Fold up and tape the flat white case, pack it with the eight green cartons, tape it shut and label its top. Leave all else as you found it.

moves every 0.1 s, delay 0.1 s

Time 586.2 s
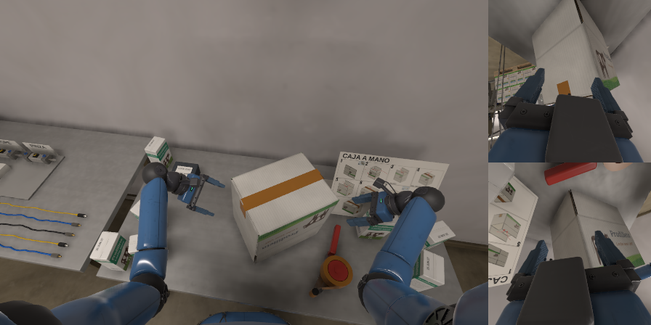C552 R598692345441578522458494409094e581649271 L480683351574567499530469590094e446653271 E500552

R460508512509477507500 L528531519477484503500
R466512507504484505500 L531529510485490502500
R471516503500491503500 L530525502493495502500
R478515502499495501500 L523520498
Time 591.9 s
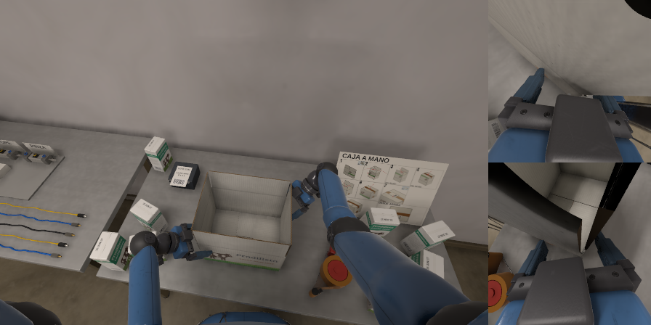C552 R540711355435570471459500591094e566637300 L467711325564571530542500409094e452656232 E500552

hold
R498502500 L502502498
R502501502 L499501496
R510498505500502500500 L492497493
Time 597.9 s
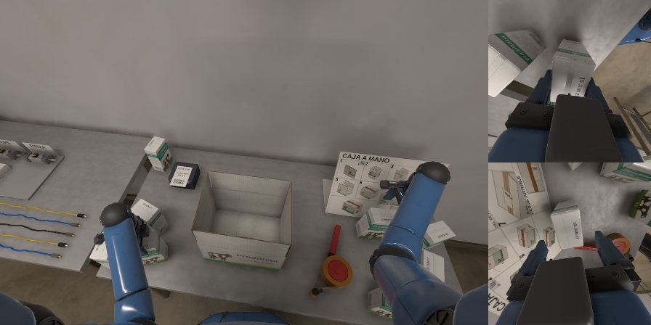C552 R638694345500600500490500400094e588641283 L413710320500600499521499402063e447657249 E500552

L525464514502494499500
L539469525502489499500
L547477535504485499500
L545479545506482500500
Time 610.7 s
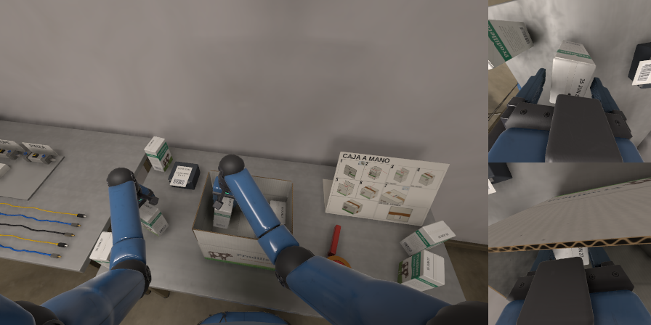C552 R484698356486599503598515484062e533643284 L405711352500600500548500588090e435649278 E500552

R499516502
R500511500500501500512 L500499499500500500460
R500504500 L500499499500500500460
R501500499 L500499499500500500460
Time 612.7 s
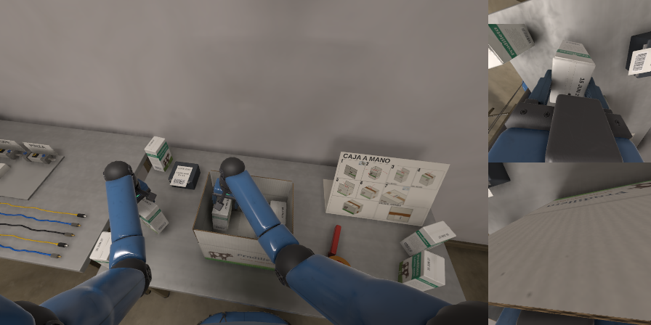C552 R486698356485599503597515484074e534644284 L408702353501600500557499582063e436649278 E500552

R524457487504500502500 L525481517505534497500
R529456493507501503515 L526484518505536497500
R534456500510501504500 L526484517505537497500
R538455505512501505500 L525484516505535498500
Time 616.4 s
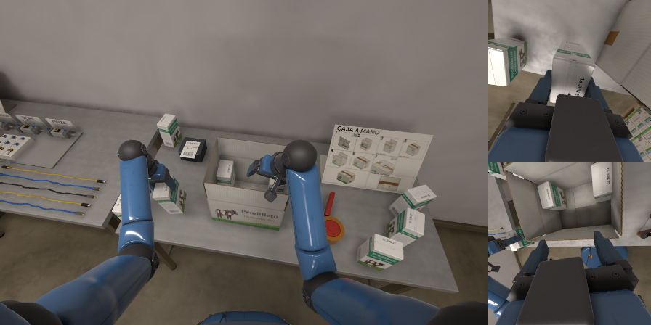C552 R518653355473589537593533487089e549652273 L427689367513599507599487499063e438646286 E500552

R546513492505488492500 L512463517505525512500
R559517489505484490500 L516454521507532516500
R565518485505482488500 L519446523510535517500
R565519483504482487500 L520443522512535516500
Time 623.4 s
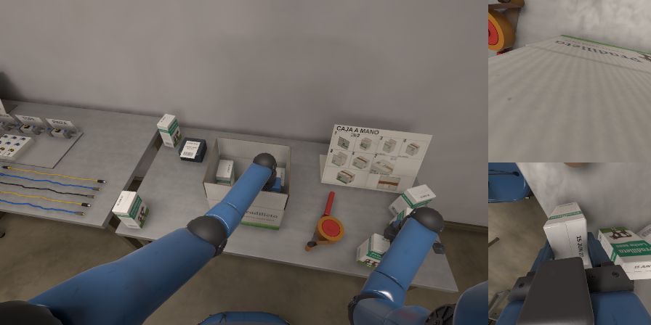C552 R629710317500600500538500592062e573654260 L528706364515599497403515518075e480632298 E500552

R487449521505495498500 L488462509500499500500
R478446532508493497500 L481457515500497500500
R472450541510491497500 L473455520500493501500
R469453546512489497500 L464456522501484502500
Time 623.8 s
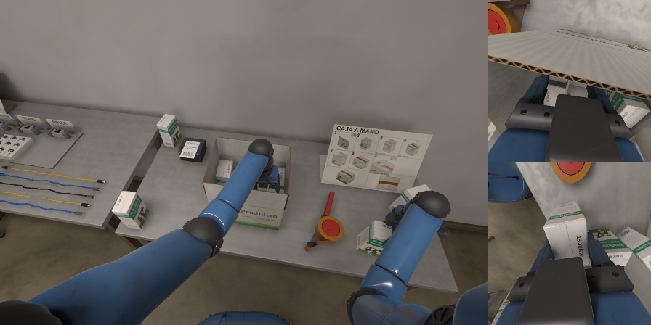C552 R624692325502600506533494594062e572653263 L524691368515599498403515516075e477632299 E500552

R468453547513489496500 L456459522502474503500
R468451547514489496500 L449463520503466504500
R468450545514490497500 L444465519504461504500
R467450543513490497500 L441470516505460503500
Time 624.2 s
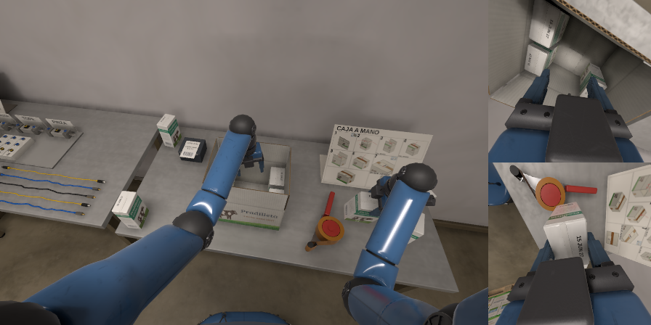C552 R610673345504597524516476596062e571652269 L506673377510599505402511481075e471632301 E500552

R465451543513490496500 L439476513505459502500
R462451541512490496500 L437485509504458501500
R460453539511490497500 L437493506503458500515
R457454537510490498500 L436501501502458498500
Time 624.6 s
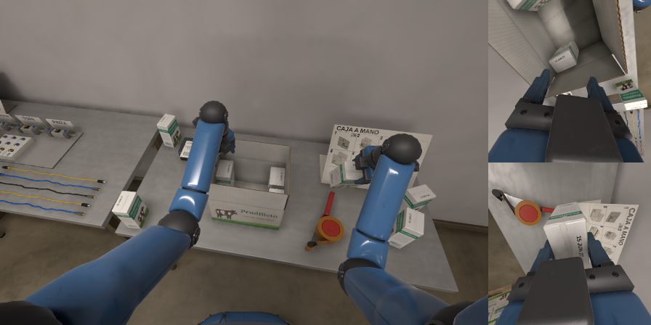C552 R595654364504591540500460592062e570648280 L479663384501599516431512428075e462634302 E500552

R453457533510489498500 L435508497501459497500
R447461528509486498500 L435514492500459496500
R443465523507484499500 L436518489499459496500
R438471516506481500500 L438523485498460495500
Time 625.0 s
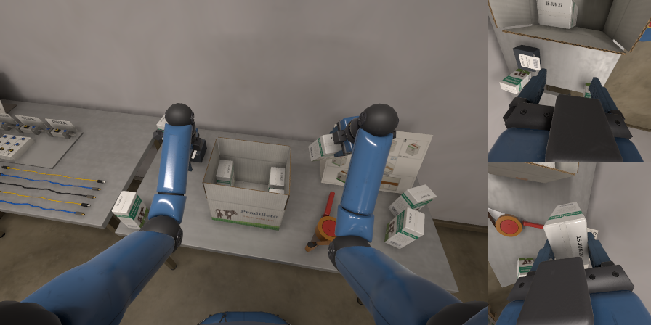C552 R575637379498586551483449585062e565642292 L451666383495599516488515402090e451637299 E500552

R435480509505477500500 L439525482497461495500
R432491501503473500500 L439525480497461495500
R432500494502469500500 L440525479497461496500
R434511486501465500500 L441525478497460497500
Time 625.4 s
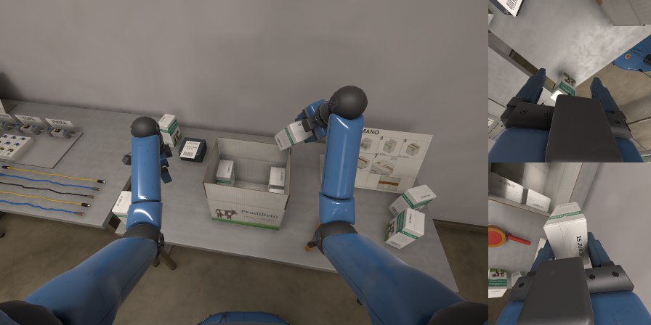C552 R547630385481584551456446572062e557638299 L425677377495600508547509412090e440640296 E500552

R438521480501462499500 L441524477497460497500
R445531478500461497500 L442523476498461497500
R454534479500462496500 L444522477499462497500
R468527484500471497500 L454518481499469498500
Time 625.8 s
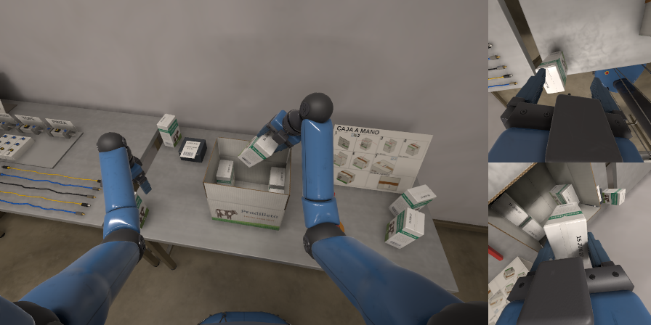C552 R519640379459585532423449537062e550639297 L399688368498600501589502455090e429640293 E500552

R482516490500483498500 L467512486500478499500
R494506495501492500500 L483505492500488500500
hold
L502498499
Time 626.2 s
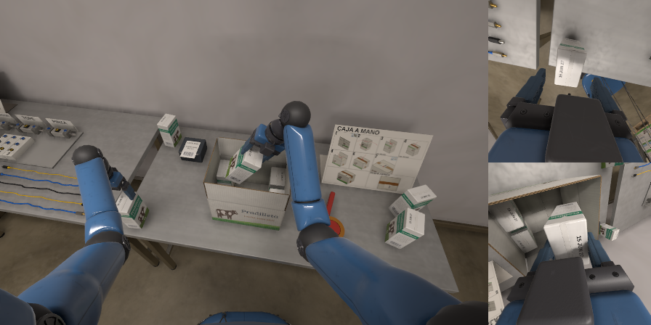C552 R510649374456588518412453513062e548639296 L384695362501600500599499489090e423638291 E500552

R502496498
hold
hold
R499496498501500502500 L498500499
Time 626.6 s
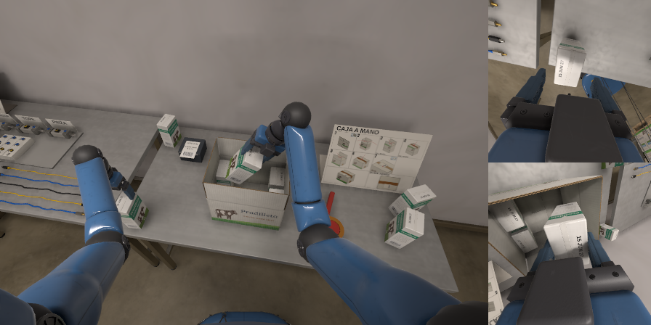C552 R510649374455588518413453512062e547639296 L383694362500600500599500489090e422638291 E500552

R499496498 L498500500
hold
hold
hold
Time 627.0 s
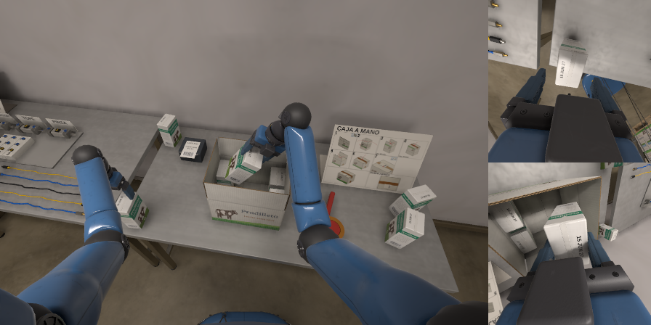C552 R509649374455587518413452512062e548640296 L383695362500600500599500489090e422638292 E500552

R494502497499500498500 L501506498
R487510496497500494500 L500515498
R480517494495499491500 L499524498
R477520494494499490500 L499529497
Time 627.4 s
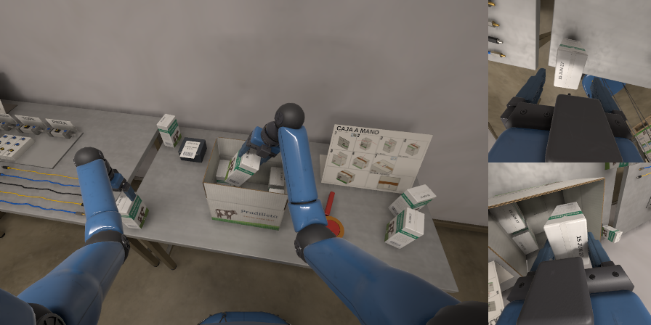C552 R507652373460590516410458514062e544639296 L383698362500600500599500489090e421638292 E500552

R477519495494499490500 L500527497
R479518496495500491500 L500520498
R481519497496500493500 L500510499
R483522498497500494500
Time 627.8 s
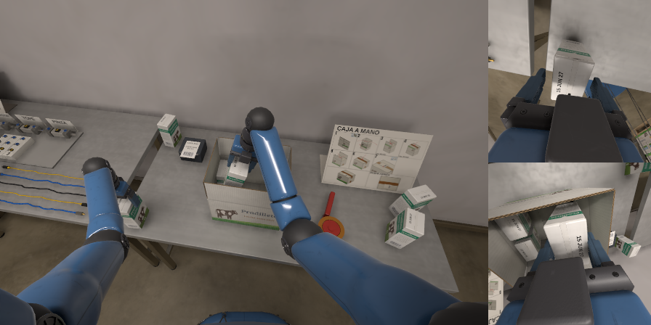C552 R497663372476597507404476516062e537636298 L384710361500600500599500489090e422638292 E500552

R485527499498500495500
R485533500498500497500
R486538500
R488542500
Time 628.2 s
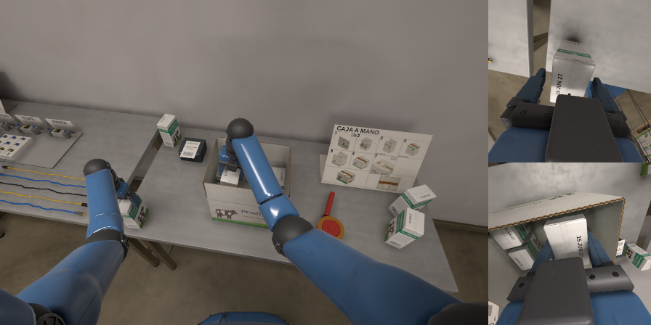C552 R490677372485599503403484517062e531633299 L383710361500600500599500489090e421638292 E500552

R489543499
R490540499 L501499499
R493533500
R495526500
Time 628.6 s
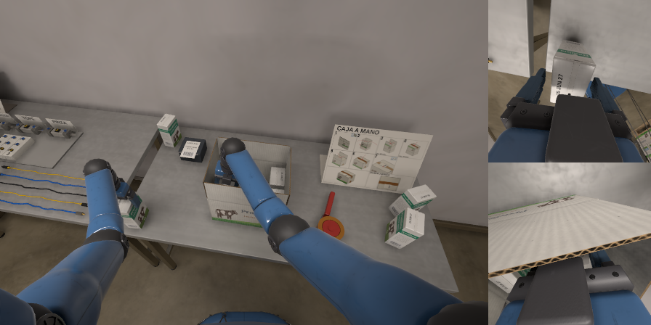C552 R485697372485599502403485517062e529632299 L383710361500600500599500489090e422638292 E500552

R497517499
R499511499500500499512 L500499498500500500460
R500504500 L500499498500500500460
L500499499500500500460
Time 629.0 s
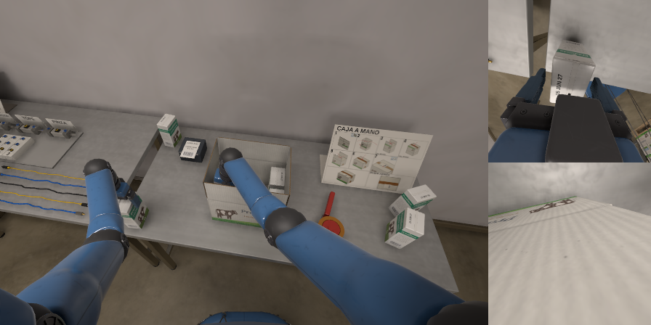C552 R483708373486599502402485517062e526628302 L383710361500600500599500489090e422638292 E500552

hold
L500499500500500500460
L501500500500500500460
L500500500501500500490
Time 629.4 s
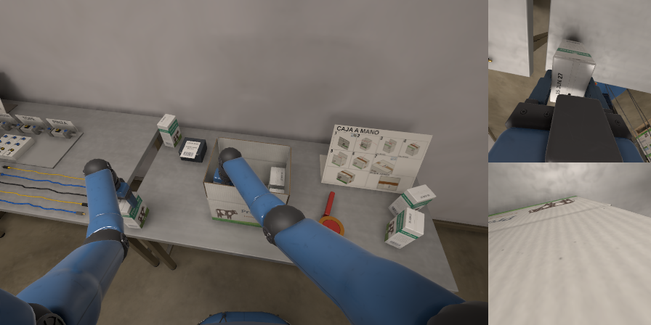C552 R483707373486599503402485517075e526628303 L383710361500600500599500489063e422638293 E500552

L500500500500500500490
L500500500500499500490
hold
hold
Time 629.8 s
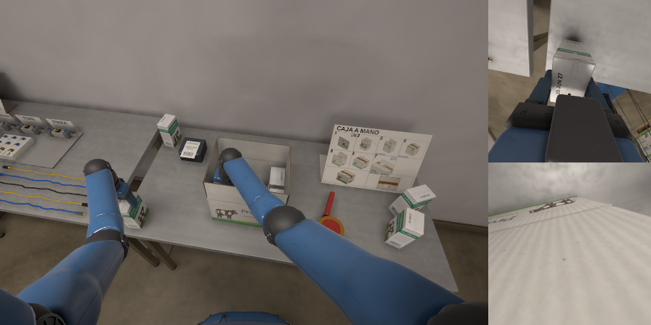C552 R483708373486599502402485517075e526628303 L383710361500600500599500489063e422638293 E500552

R501500499
hold
hold
hold
R501492500 L501489500500500500500
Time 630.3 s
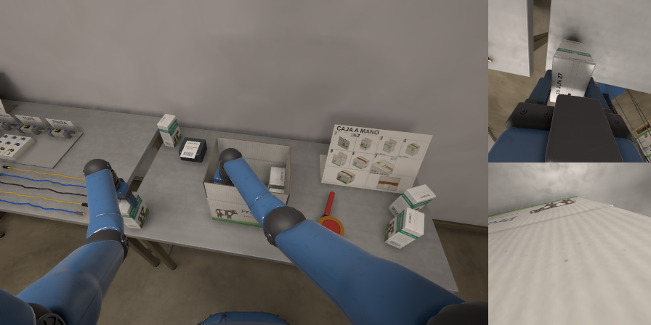C552 R483708373486599502402485517075e526628303 L383710361500600500599500489063e422638293 E500552

R503483500 L503476501501502500500
R508470502 L508458507502508502500
R515460504 L518445511503515504500
R524454508500503501500 L531441517505524505500
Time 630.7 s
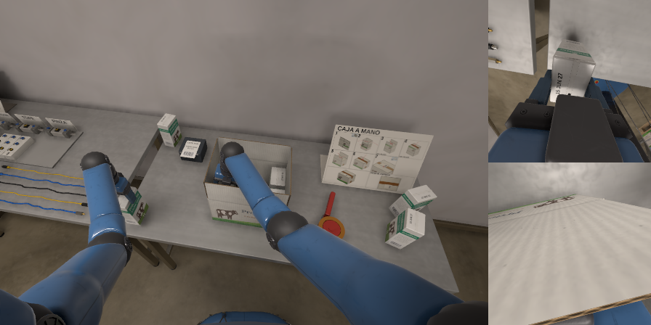C552 R486699373486599502402486517074e529631300 L387700362499600501598501481063e424639290 E500552

R533454511500507501500 L539443522507532506500
R541456511499516502500 L543446524508535507500
R548458511499525503500 L543446525509535508500
R554461509500532504500 L544445524511534507500
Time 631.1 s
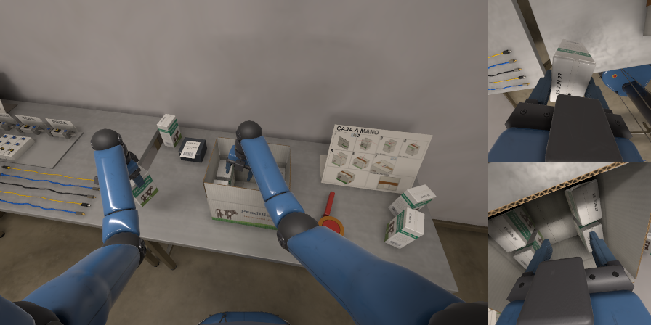C552 R500679378484599505407483534074e535633301 L402677372493599512578513439063e431641292 E500552

R558464507501536504500 L545444523513534506500
R561468504502537505500 L546444521513534506500
R564473502502537506500 L547444520513533506500
R567480500502538506500 L550446518513534506500
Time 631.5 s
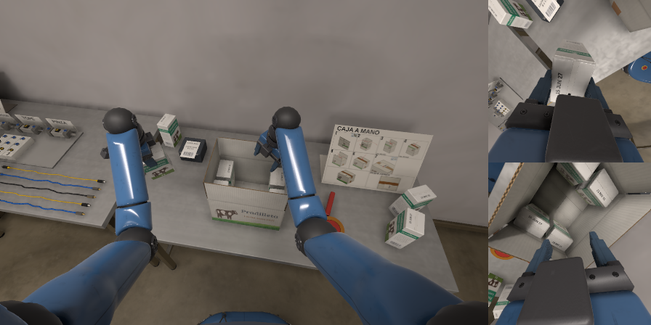C552 R526664381482597516439476575074e546637299 L422655382496595532537532412063e438640294 E500552

R569487497501538506500 L553449517513535505500
R569494494500538506500 L555455514512536505500
R569500491499538506515 L557460511512538504500
R567507487499536506500 L559470506511539503500
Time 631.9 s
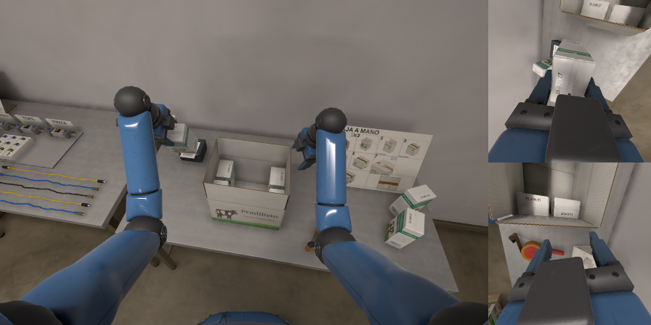C552 R555660380486595527492472596074e558641294 L445636389511588546485547413063e443637300 E500552

R567511485499536506500 L559480501509540503500
R566515482498535506500 L557494495507541503500
R564517480497535506500 L555505490506541502500
R563520478497535506500 L551518485504542501500
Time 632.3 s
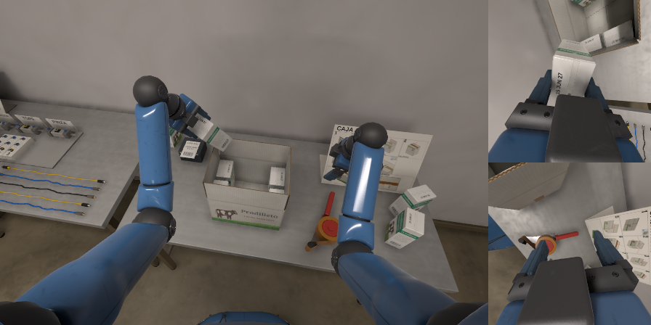C552 R584666373492595530546476586089e568645287 L471631389536584540436553444063e448633304 E500552

R562521477498534506500 L546526481503542501500
R561522475498534505500 L541531477503541501500
R561522474498534505500 L535532475504539500500
R561522473498534506500 L525524479503530499500
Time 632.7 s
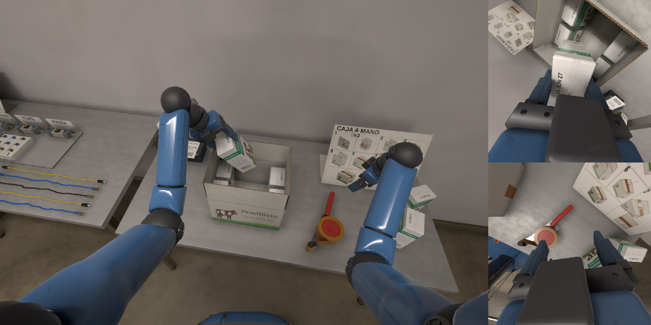C552 R611675363499596529585485551089e575646280 L490644381551585514415552495063e453634303 E500552

R561521473499534505500 L515514485502520499500
R561519473500534504500 L506505492501510499500
R561518473500534504500 L501500496
R561518472501535504500
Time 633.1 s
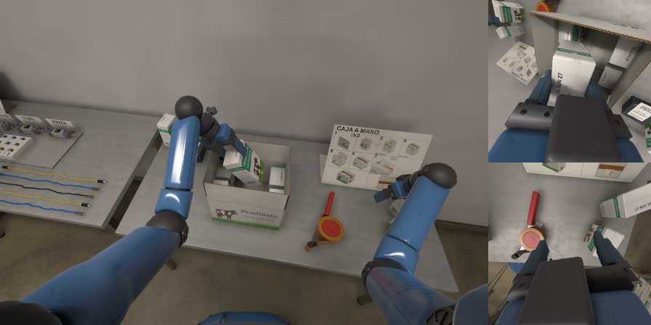C552 R638685352505596527600494502089e583646277 L496651376552585502416551519063e456635302 E500552

R559518472501534503500
R548514477501527502500 L500496499500500498500
R534509483501519501500 L500496499
R518504491501510500500 L499496499500500497500
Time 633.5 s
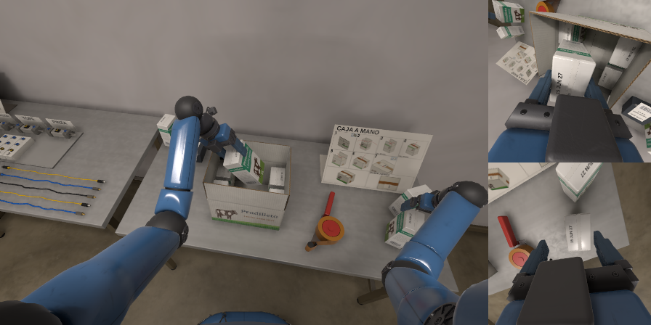C552 R661692341512596524590500457089e593643275 L496651376553585502416551519063e456635302 E500552

hold
R499498499
R499498499500500500500
hold
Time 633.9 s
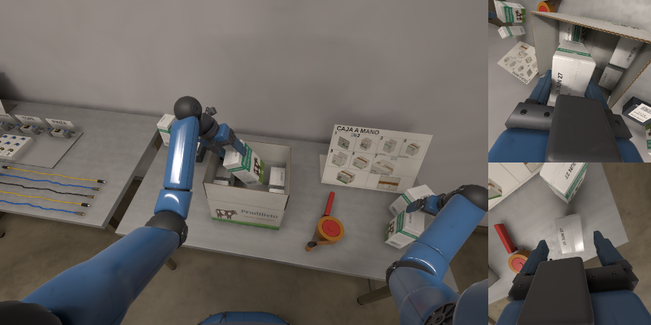C552 R664693340513596524588500452089e595642275 L496651376554584502417552519063e456635302 E500552

hold
R501499499 L502495498
R502499500 L502495498
hold
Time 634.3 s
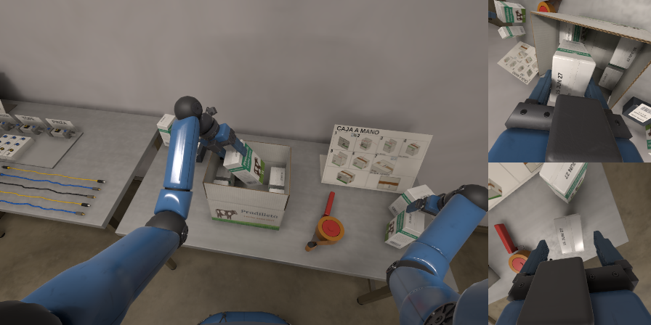C552 R665693340513596524588500452089e595642275 L497651376554584502417552519063e456635302 E500552

R500499499
hold
hold
R500506499 L502503495500500501500
R500514499 L505512490500500504500
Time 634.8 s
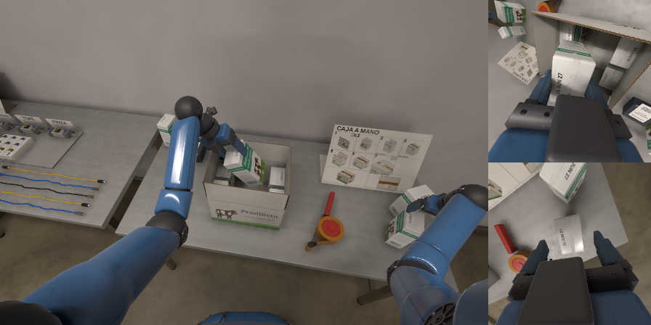C552 R665694340513596524588500452089e596641275 L497651376553585502417552519063e456635302 E500552

R500523499 L509520486499501506500
R500528499 L512523485499501508500
R500528499 L514523486499500510500
R500523499 L516520489498500510500
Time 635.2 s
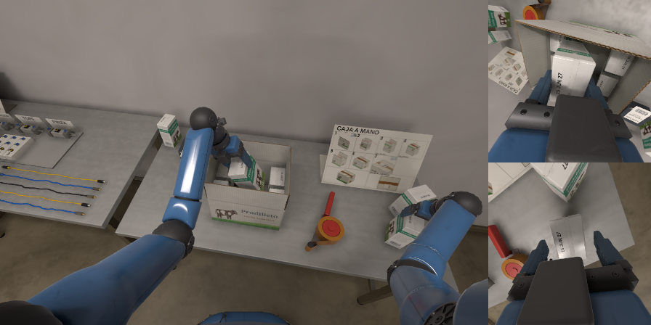C552 R665704340513596524588500452089e596641275 L501662370541591501410540519063e460638298 E500552

R500512499 L517518492498500510500
R500504499 L517519495499500511500
L517523496499500511500
L518528497499500511500
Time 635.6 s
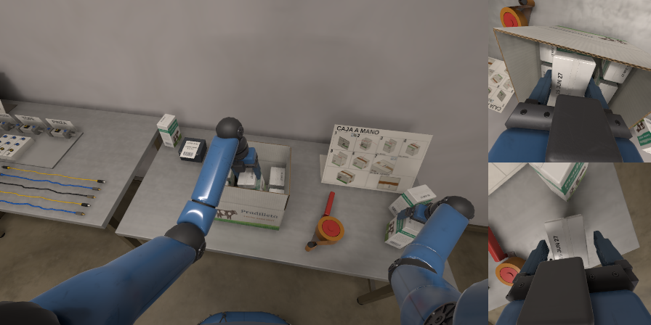C552 R665710341513596524588500452089e596641276 L508673368523597499404523518063e467638296 E500552

L515535498499500510500
L512539498499500508500
L507540498
L504539498
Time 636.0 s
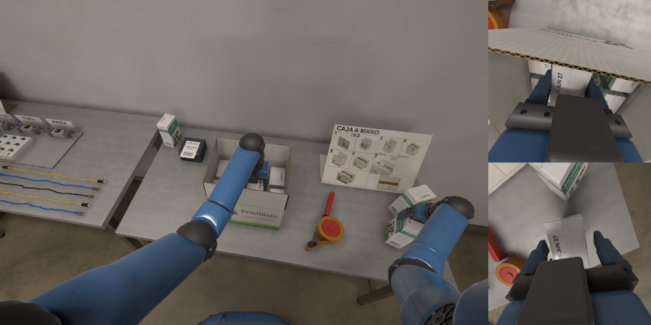C552 R665710341513596524588500452089e596641276 L515690367508600498402509518063e474635296 E500552

L500534497
L500527498
L500517499500500500500
R500499499500500500460 L500510499500500502510
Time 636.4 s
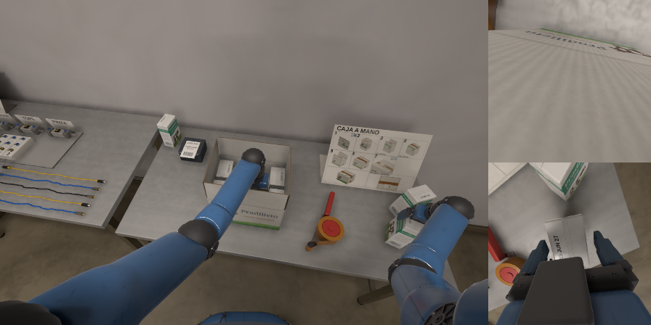C552 R665709341513596524588500452089e596641276 L516706367509600498402509518063e475635297 E500552

R500499499500500500460 L500503499500500502507
R500499499500500500460
R500499499500500500460
R500499498500500500460
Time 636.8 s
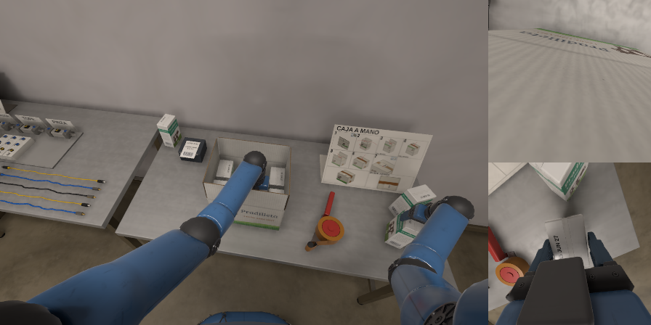C552 R665709341513596524588500452063e596641276 L516708367506600498402507518063e476633298 E500552

R500500498500500500490
R500500498500500500490
R500500498500500500490
hold
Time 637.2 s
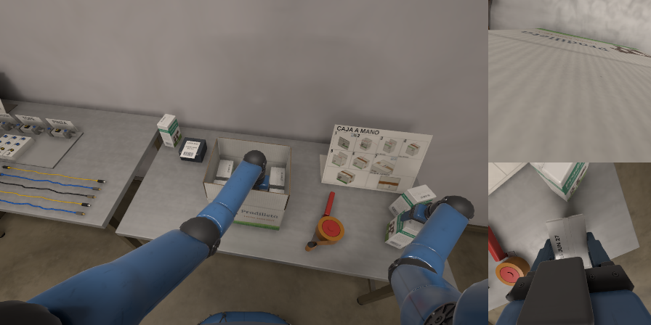C552 R665709341513596524588500452063e596641276 L516708367507600498402507518070e476633298 E500552

hold
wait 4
L500500500
L499501500
L499500500
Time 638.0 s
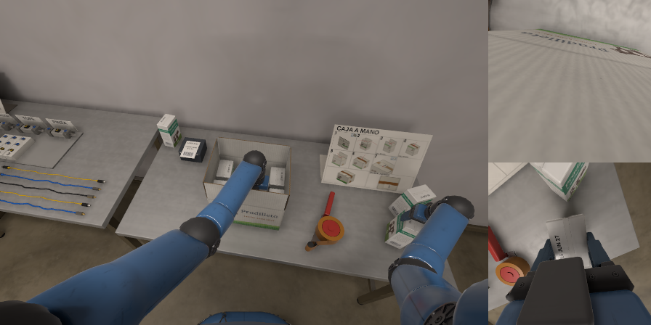C552 R665709341513596524588500453063e596641276 L516708367507600498402507518070e476633298 E500552

hold
hold
R500490498 L499492500
R499480497499500500500 L499483500
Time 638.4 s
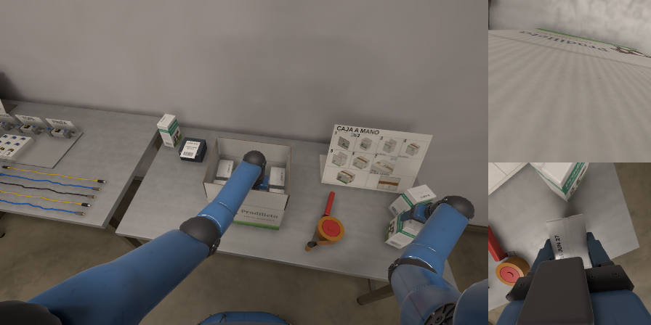C552 R665709341513596524588500453063e596641276 L515708367507600498402507518070e476633298 E500552

R495468493496500502500 L498472503
R485460485492500504500 L496463506
R473465474489500505500 L493455512500500499500
R464473466489499505500 L490452517501499499500
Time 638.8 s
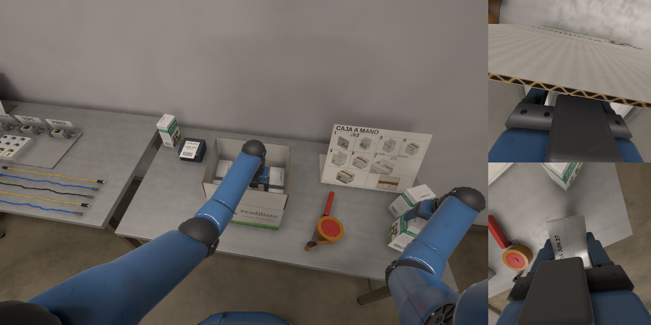C552 R659698335508599514588500452062e594642275 L514695369507600498402507518070e474634298 E500552

R459477464495500502500 L480451519503497498500
R461476467504500498500 L471451519505496498520
R467478473511500495500 L463452516506495498500
R476479480514501493500 L460453514507495497500
